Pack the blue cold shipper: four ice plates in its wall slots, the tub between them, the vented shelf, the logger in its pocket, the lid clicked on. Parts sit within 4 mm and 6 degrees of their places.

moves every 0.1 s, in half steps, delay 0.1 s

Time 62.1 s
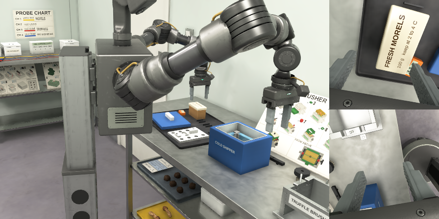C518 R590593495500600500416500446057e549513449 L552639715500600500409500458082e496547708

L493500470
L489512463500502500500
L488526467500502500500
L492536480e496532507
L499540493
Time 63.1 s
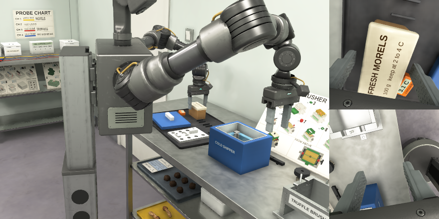C518 R590593495500600500416500446057e549513449 L550650707500600500409500460082e496554709

L500500500500500500497
hold
hold
L500498500500500500497
hold
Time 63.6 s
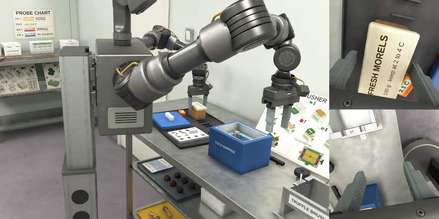C518 R590593495500600500416500446057e549513449 L550650707500600500409500460079e496554709

L500500500500500500497
hold
L500500500500500500497
hold
L498498499501500498497
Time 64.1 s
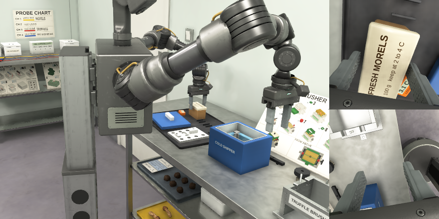C518 R590593495500600500416500446057e549513449 L550650708500600500409500460069e496554709

hold
L500500500500500500497
hold
L500500500500500500497
hold
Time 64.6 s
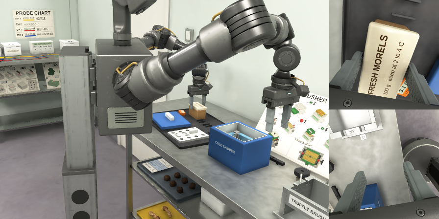C518 R590593495500600500416500446057e549513449 L550650707500600500409500460060e495554709

L500500500500500500497
hold
L500500500500500500497
hold
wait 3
L500478500
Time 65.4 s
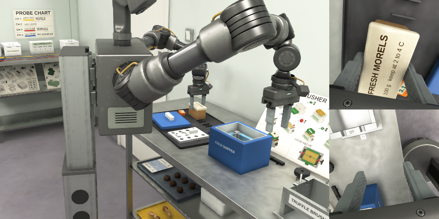C518 R590593495500600500416500446057e549513449 L550650707500600500409500460058e495554709

L501454498
L500422496
L501400489
L510398462
L520408429499498502500e517444480
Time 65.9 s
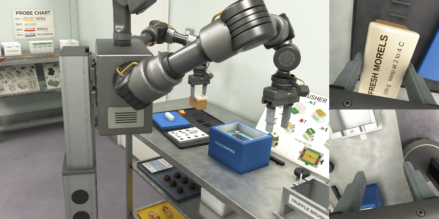C518 R590593495500600500416500446057e549513449 L550635707500600500409501459058e493547710

L527428402499496502500e534436468
L530444387500496500500e544444462
L530454383500496500500e549450457
L530456383e553446448
L532458384500496500500e558450444
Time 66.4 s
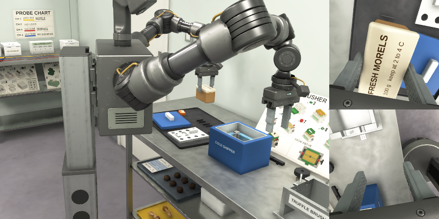C518 R590593494500600500416500446057e549513449 L558616679500600500410501457058e501533701

L531464381500496500500e559462440
L532470379497496501500e561470437
L533474378497496501500
L533480378498496499500e563474424
L532486379500496500500e558468413
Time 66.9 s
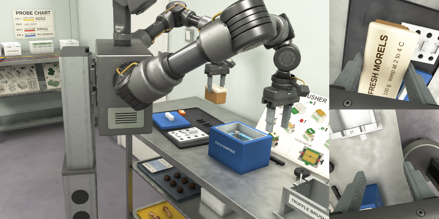C518 R590593495500600500416500446057e549513449 L566608647500600500412500453058e517523685

L533488378500496500500e559474406
L533492378500496500500e556488407
L534498376498496499500e556498407
L533502378498494499500e551504403
L532504379
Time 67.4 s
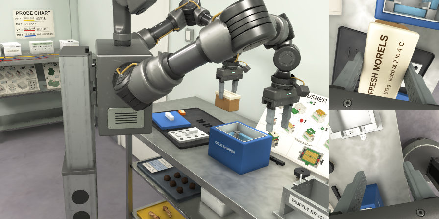C518 R590593494500600500416500446057e549513449 L574606614500600500414500450058e532518660

L532506379500496500500
L530508383500496500500
L526510395
L520508420499498497500
L513504448
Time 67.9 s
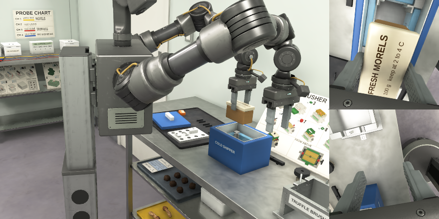C518 R590593494500600500416500446057e549513449 L582608584499600500415500447058e542521632

L505500476498498499500
hold
hold
hold
L501520503
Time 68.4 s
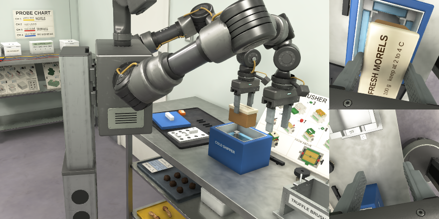C518 R590593495500600500416500446057e549513449 L583609579500600500416500446058e543523625

L501540503
L500556504502500501500
L501562503
L499568502
L498568499
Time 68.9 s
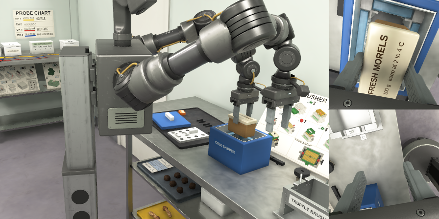C518 R590593495500600500416500446057e549513449 L583621580500600501416500445058e546530626

L498568499
L499568502
L500568500
L500564500
L499552502
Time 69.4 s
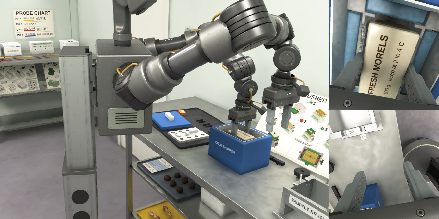C518 R590593495500600500416500446057e549513449 L583640580500600501416500446058e550542625

L500534500
L498516499
hold
hold
hold
L500500500500500500505
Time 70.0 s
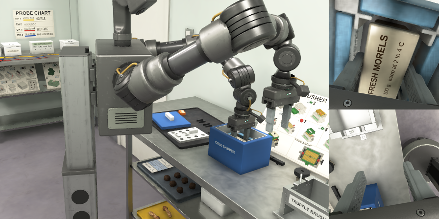C518 R590593494500600500416500446057e549513449 L583646580500600500416500446058e552548624

hold
hold
hold
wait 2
L499488502
L499468502
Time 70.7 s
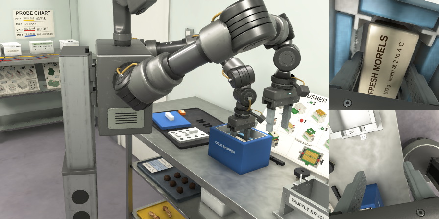C518 R590593494500600500416500446057e549513449 L583646580500600501416500446063e552548624

L500440500e490452502
L500412500
L494398512500492500497
L481402533500476500500
L469434561499458502500
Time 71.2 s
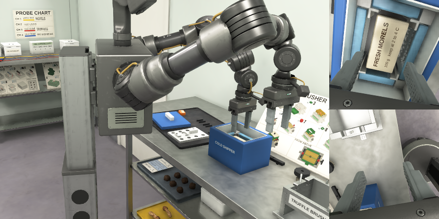C518 R590593494500600500416500446057e549513449 L583629581500600501417501444063e548535627

L459476585499444502497
L452506599500434500500
L447518601500430500497
L441522598499430502500e466516606
L432528598501432503497
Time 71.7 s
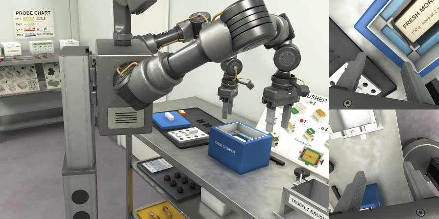C518 R590593495500600500416500446057e549513449 L572622602501600500455500411054e543532652

L429532596502434501500
L425538594500436500497
L424542594500438500500
L423546591500440500497e441534586
L430554577499446502500e445538573
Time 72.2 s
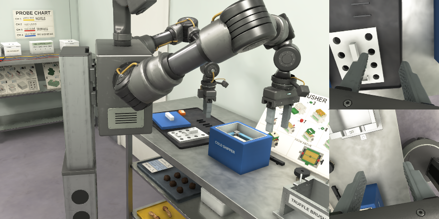C518 R590593495500600500416500446057e549513449 L552632630501600500520500402044e530540680

L441566564501454503497
L460566545502470501500
L482556522500486500500
L497536505500496500500
L500516500
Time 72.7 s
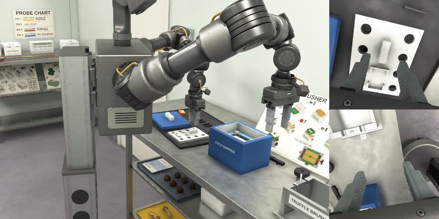C518 R590593495500600500416500446057e549513449 L541648643500600499548499412042e520552693

hold
hold
hold
L500512500
L500526500500500500489
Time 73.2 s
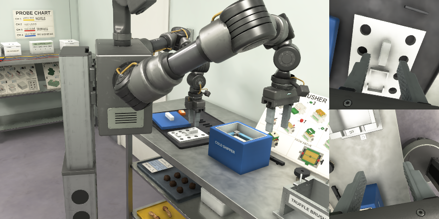C518 R589593495500600500416500446057e549513449 L541649643500600500547500412042e521553693

L500534500
L502536501500500500482
L500534500
L500528500
L500514500
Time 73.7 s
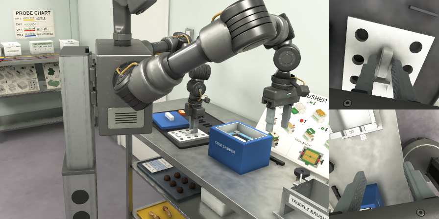C518 R590593495500600500416500446057e549513449 L541658643500600500547500412024e522560693

hold
hold
L500500500500500500476
L500500500
hold
hold
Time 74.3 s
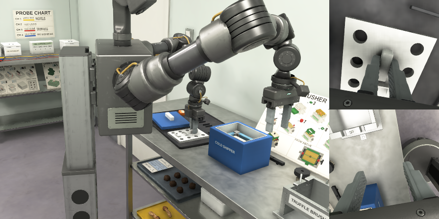C518 R590593495500600500416500446057e549513449 L541659643500600500547500412014e522561693

hold
hold
L500480500
L500456500e496464500
L501426498e491438500
L503406495500496500500
